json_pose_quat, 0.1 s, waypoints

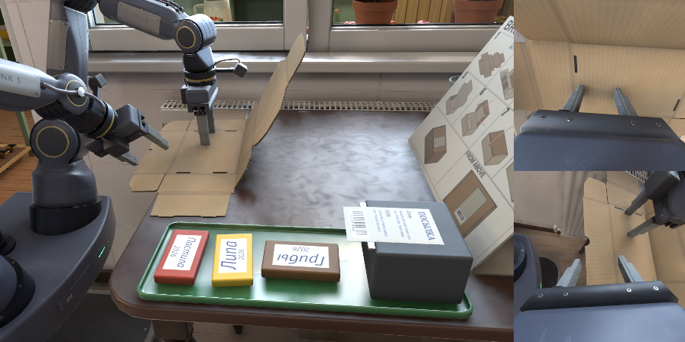R 295 123 25, 33 60 -73, 89 7 46, 70. L 394 243 15, 3 0 -100, 4 -100 0, 56. Base. Camera 631 -631 410, -12 87 -48, 99 13 -3
{"right": {"position": [0.295, 0.123, 0.025], "rotation": [0.061, -0.577, -0.729, -0.364], "gripper": 0.070}, "left": {"position": [0.394, 0.243, 0.015], "rotation": [0.000, -1.000, -0.021, -0.015], "gripper": 0.056}, "base": [0.000, 0.000, 0.000]}

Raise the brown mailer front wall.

{"right": {"position": [0.311, 0.124, 0.012], "rotation": [0.061, -0.578, -0.728, -0.364]}, "left": {"position": [0.396, 0.243, 0.008], "rotation": [-0.001, -0.997, -0.021, 0.071]}}
